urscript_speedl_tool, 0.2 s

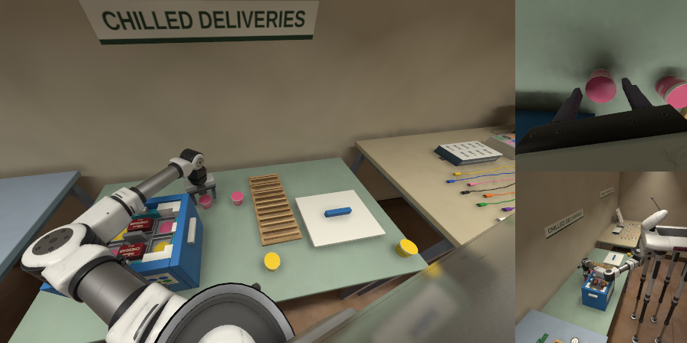R -231 611 458, -1 100 -1, 91 1 42, 73. Base. Camera 659, 0 70 72, 100 0 0

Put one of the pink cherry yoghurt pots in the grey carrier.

speedl(in_tool([-0.001, 0.003, 0.007, 0.00, 0.00, 0.00]), a=5)
rq_move(140)
set_base([0.000, 0.000, 0.00])
